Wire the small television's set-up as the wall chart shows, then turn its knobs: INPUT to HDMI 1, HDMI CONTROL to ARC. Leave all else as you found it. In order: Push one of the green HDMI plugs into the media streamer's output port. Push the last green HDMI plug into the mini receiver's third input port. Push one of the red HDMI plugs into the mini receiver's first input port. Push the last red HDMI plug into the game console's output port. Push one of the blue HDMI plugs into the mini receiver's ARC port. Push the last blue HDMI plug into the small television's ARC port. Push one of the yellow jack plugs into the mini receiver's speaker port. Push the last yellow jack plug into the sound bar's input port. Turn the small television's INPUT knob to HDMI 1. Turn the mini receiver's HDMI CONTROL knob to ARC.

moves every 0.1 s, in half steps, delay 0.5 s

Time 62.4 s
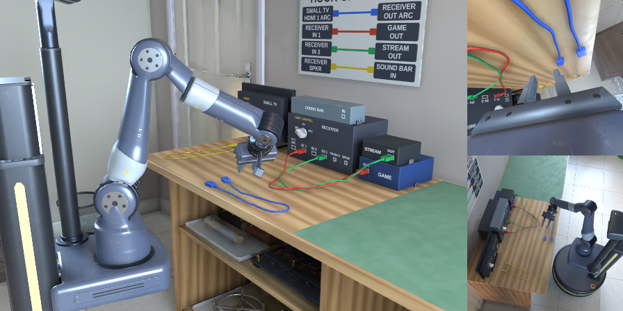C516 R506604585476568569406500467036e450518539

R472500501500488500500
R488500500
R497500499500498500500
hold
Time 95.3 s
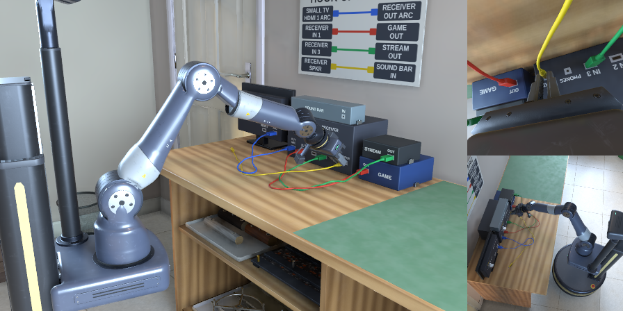C516 R585608609562566544443499582011e477534557

hold
R515504509
R520504513505500492500
R525506517505500490500
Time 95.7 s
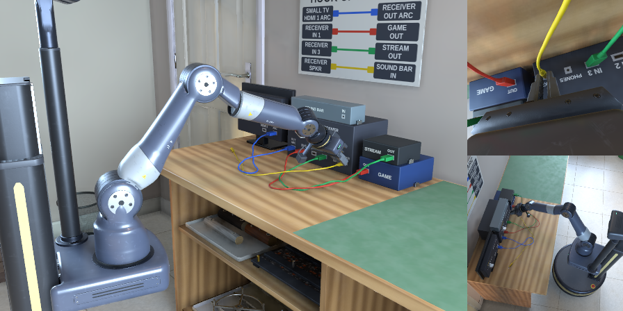C516 R586608610561566544443499582011e478535558

R527506516
R524506515
R515502509502500496500
R507500503502500499500
R502498499500500500500
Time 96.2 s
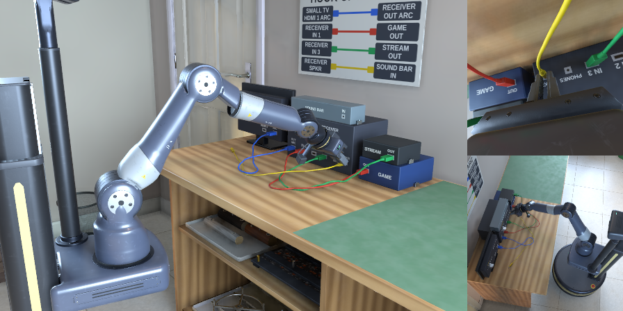C516 R586608610562565544443499582011e478535558

R499498498
hold
R499498498500500500500
hold
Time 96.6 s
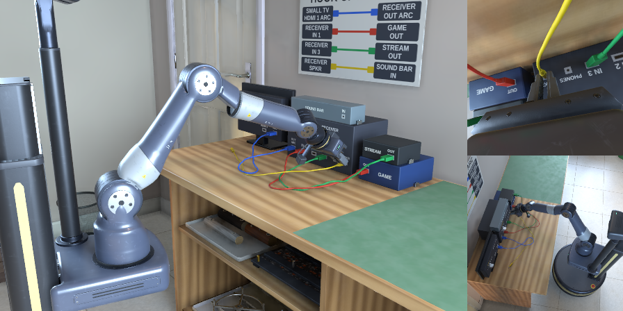C516 R586608610562565544443499582011e477535558

hold
R499498498500500500513
hold
hold
hold
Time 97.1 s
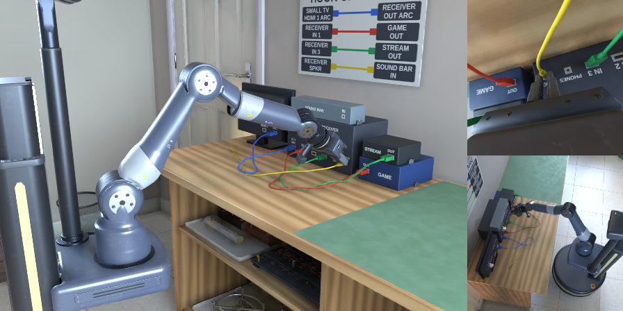C516 R586608610562565544443499582011e477535558

hold
R499498498
hold
hold
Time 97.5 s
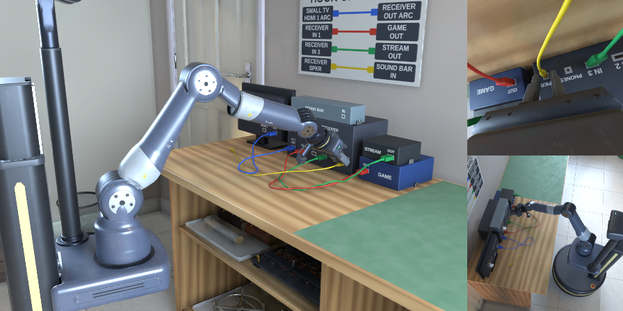C516 R586608610562565544443499582024e477535558

R496498498
R492496495
R482490488
R469486482500498500500
R456482491500490500500
R444484505500484500503
R434490531500478500500
R428496554500474500500
R427498567500472500500
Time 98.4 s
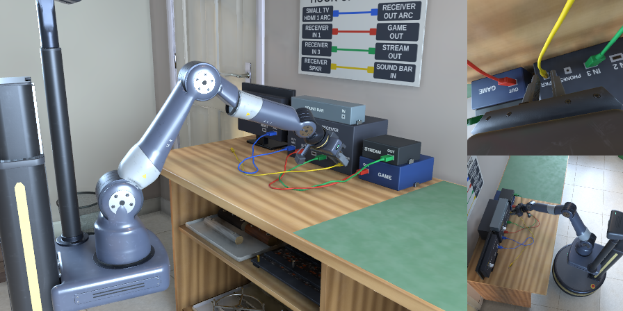C516 R585607608562565544443499582024e475533557

R425498572500472500500
R425498572500472500500
R425498572500472500500
R425496572500472500500
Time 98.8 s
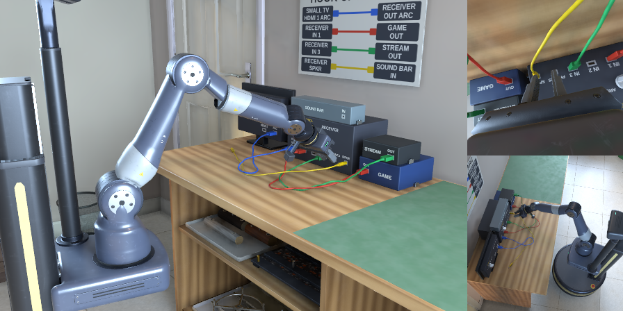C516 R573604610557565550434499575027e468528555

R425498572501470502500
R427500571501472502500
R425500572500472500500
R425498572500472500500
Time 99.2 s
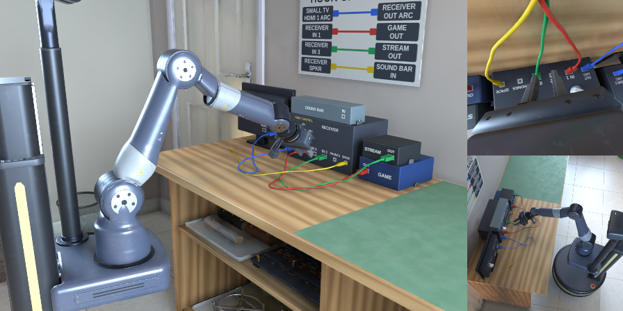C516 R557604626545565561420500560027e463526557

R427498571500472500500
R427498571500472500500
R425498572500470500500
R426496570500472500500
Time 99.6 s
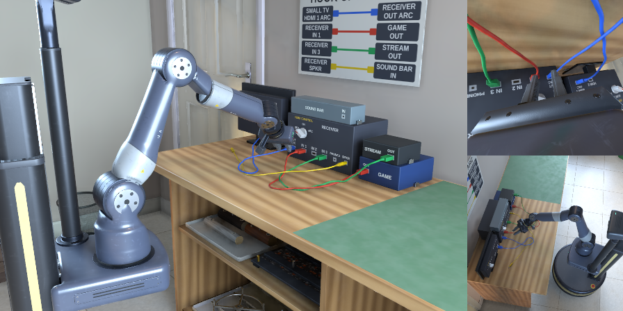C516 R541604642531565569409499541027e459525561

R424498571501472502500
R428498569503472501500
R432498568502474499500
R442498557500478500500
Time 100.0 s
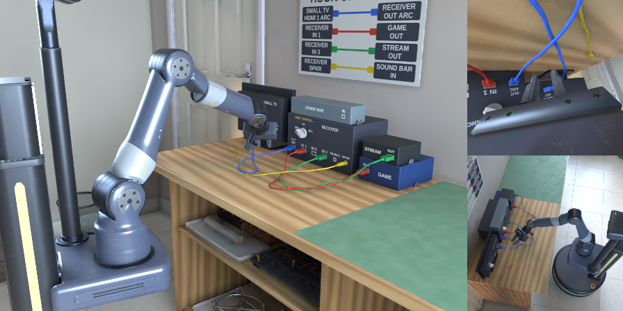C516 R524604659516566574402500521027e457526567

R455498541500482500500
R475498521500490500500
R490496507
hold
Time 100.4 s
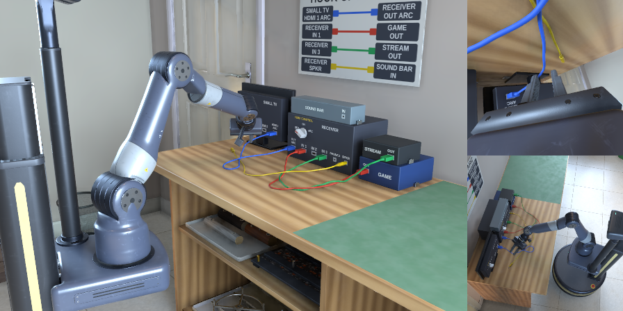C516 R508604675500565576400500500027e456528574

R499498498
hold
hold
hold
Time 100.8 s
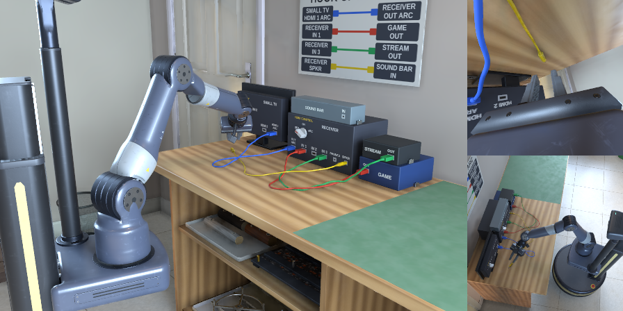C516 R498604684490566575401500487027e456531579

R500504500
R499514506502498499500
R500532514502496499500
R499544520501496502500
R498542516
R498532508
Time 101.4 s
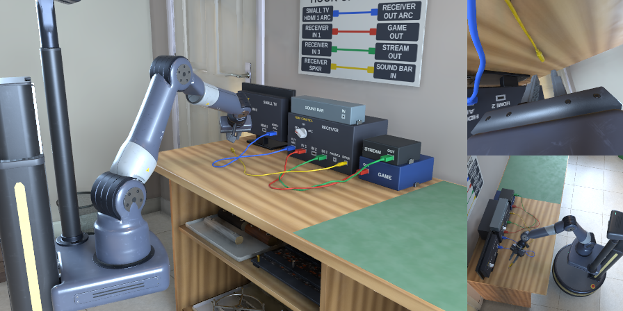C516 R498604685490566575401500487027e455531580

R498520504
R499510503
R500502500
hold
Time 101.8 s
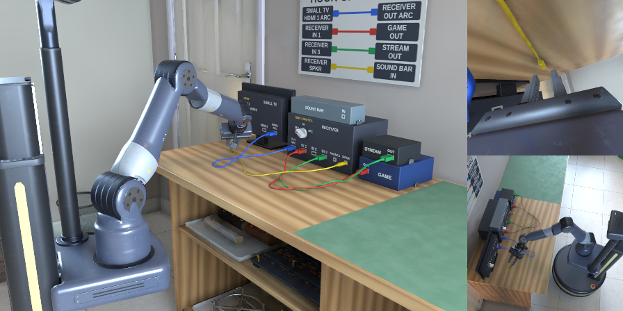C516 R497612688488565575401500484027e458535584

R498498497500500500473
hold
hold
hold
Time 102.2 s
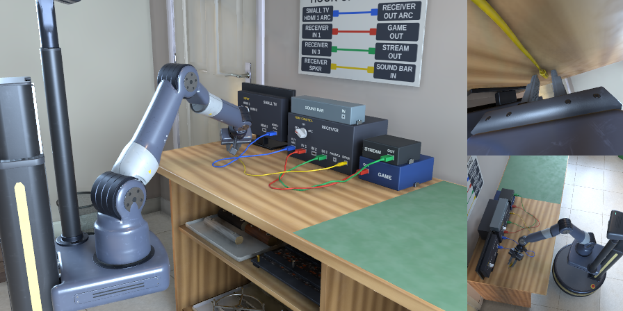C516 R497617690488565575401500484027e459537586

hold
hold
hold
hold
R499494496
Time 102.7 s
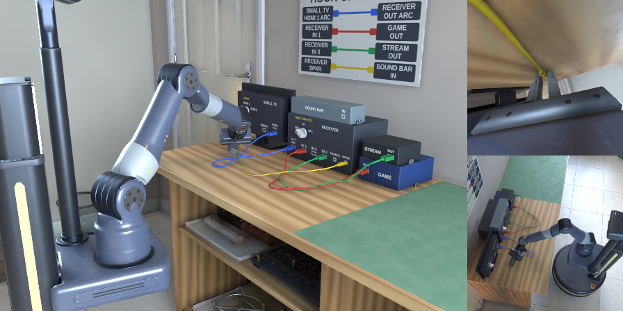C516 R497617690488565575401500484012e459537586

R499490491
R497482481500502500500
R496472469500506500500
R499460451502512499500
R504458433500520500500
R510460417500524500500
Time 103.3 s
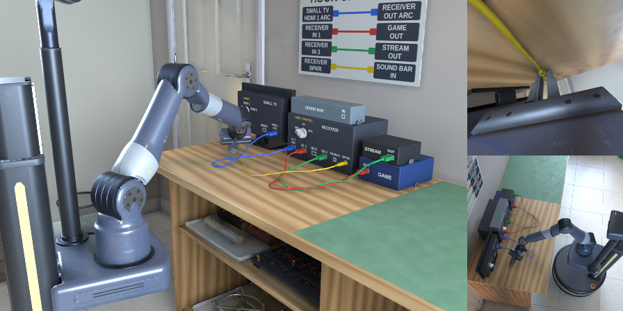C516 R497616689488565575401500484011e459537586

R519464409500524500500
R526464404500526500500
R530464404498528501500
R539462410498528501500
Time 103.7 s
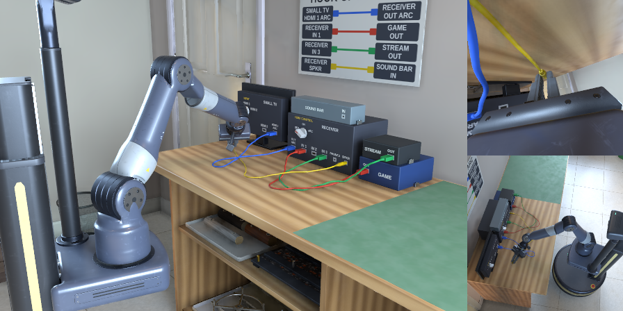C516 R497610681493565576400500491011e456531580

R551460417500528500500
R559458426500526500500
R567454430497526499500
R569456434497526499500
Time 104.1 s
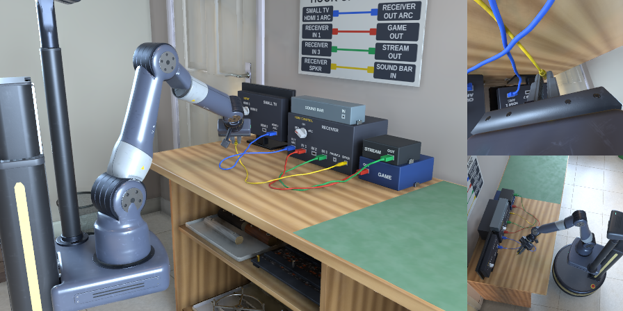C516 R502602661508565576401500511011e448522565

R571454433500528500500
R572454431500528500500
R571456433500528500500
R572458434500528500500
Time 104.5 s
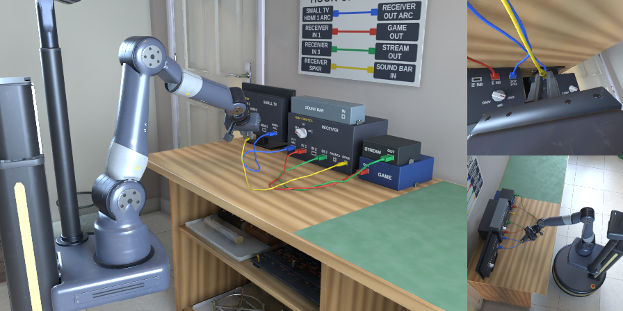C516 R514593643523565572405499531011e441517553

R575460439500526500500
R585466447500528500500
R592472454500528500500
R595476459499528498500
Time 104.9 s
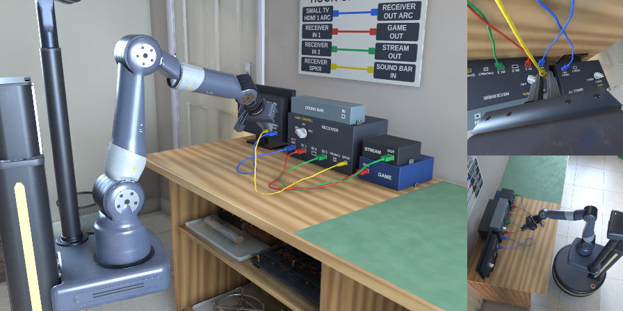C516 R530583629537566566413499550011e439516548

R596478464499526498500
R592482473502524499500
R583488482502520499500
R564496496499512498500
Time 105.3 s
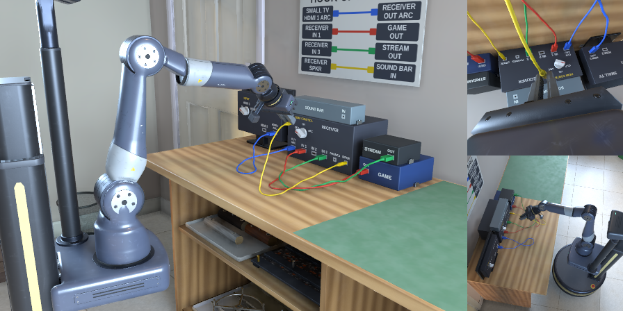C516 R547575616550566557426499567011e442517547

R548502507499506498500
R525504510
R509502506
R501498502502500499500
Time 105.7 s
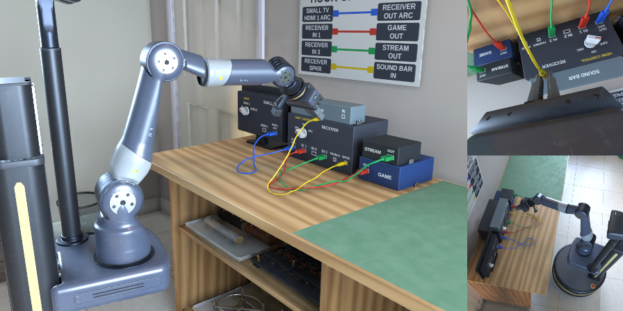C516 R568571610559566547439498580011e454520550

hold
hold
hold
hold
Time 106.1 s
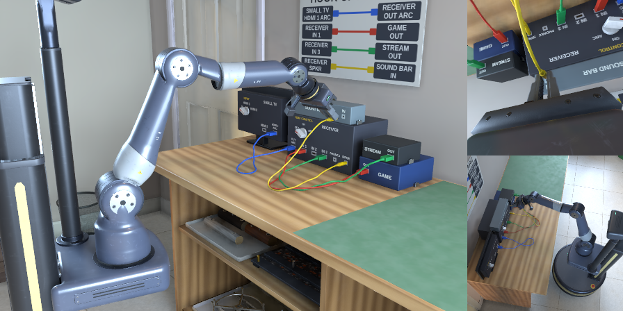C516 R578571611562566543443499582011e462525554

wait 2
R502496499
R506496498
R510496501
R511496502
R509496503502500499500
R508498505
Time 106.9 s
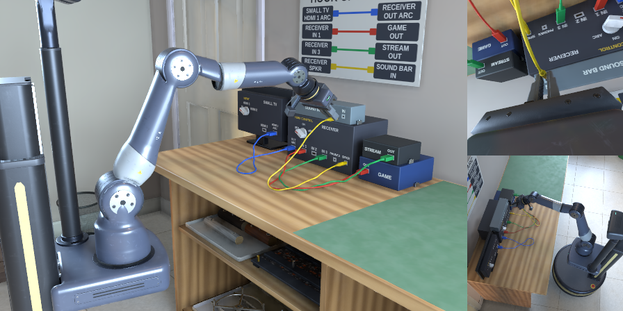C516 R578571611562565544443499582011e463525554

R510498508
R514498510
R515498509
R518500512
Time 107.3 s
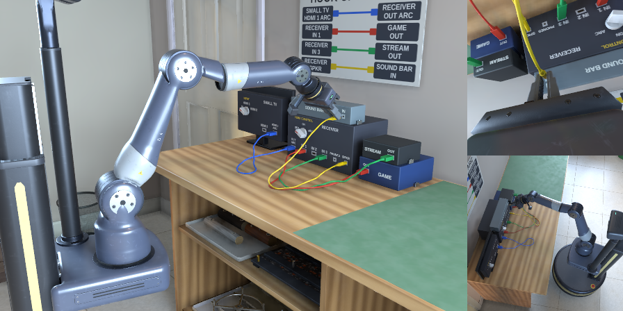C516 R580571612562565544443499582011e465526554

R518502512
R520502513
hold
hold
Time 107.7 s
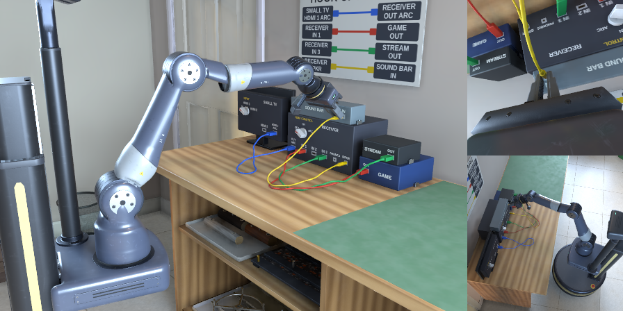C516 R582571613562565544443499582011e467528556

hold
hold
R521504515505502492500
R526506519508502490500
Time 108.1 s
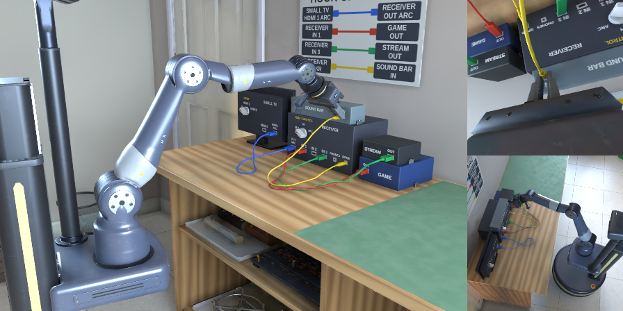C516 R583571614561567544442499582011e469529557

R525506517
R523504514505500492500
R513502508502500496500
R504500502502500499500
R499498498
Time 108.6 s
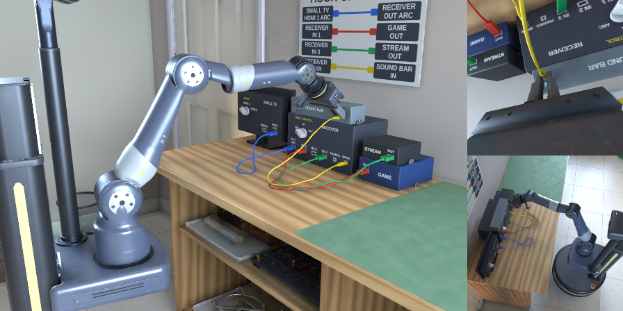C516 R584571614562565544443499582011e469529557

R496498498500500500500
R496498498
hold
hold
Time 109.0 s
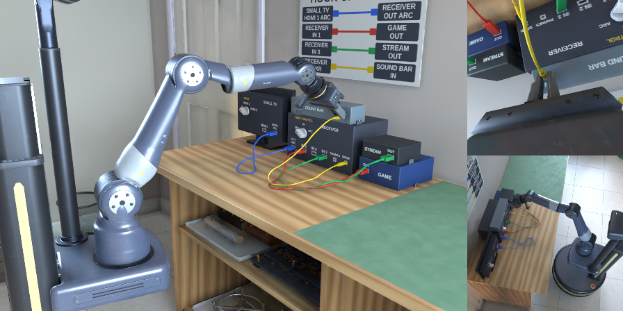C516 R584571614562565544443499582011e469529557

R496498498500500500513
hold
hold
hold
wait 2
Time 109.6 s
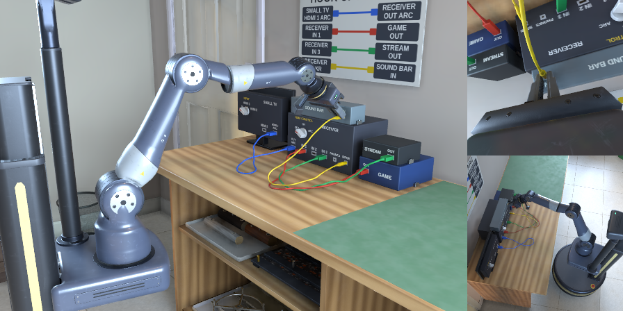C516 R584571614562565544443499582011e468528556

R497496495
R493494493
R480490487
R467488483498500497500
R455486493493500493500
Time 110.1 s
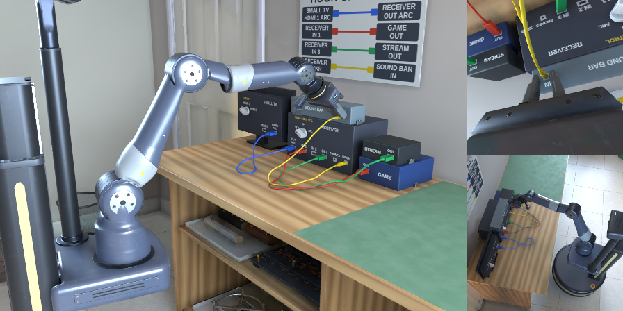C516 R583571614562565544443499582024e468528556

R447490513491500489508
R442498543489500486500
R438506566484500482500
R438512581482498480500
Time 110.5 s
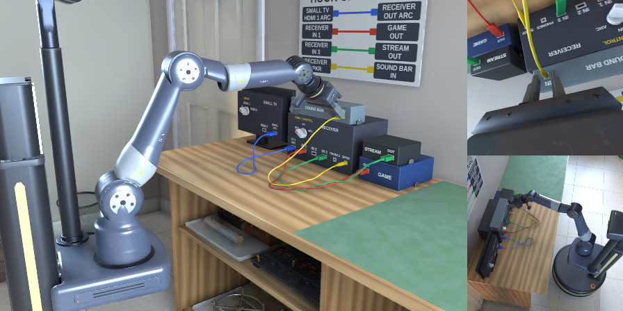C516 R581570612562565544443499582024e466527555

R440512584484498482500
R440512584484500482500
R440512584484500482500
R440512584484498482500
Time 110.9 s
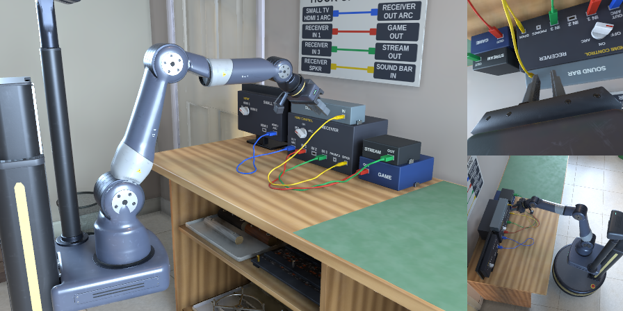C516 R569569618568562539444511582024e456522555

R440512584482498480500
R442510583484498479500
R440512584485496481500
R439512585484496482500
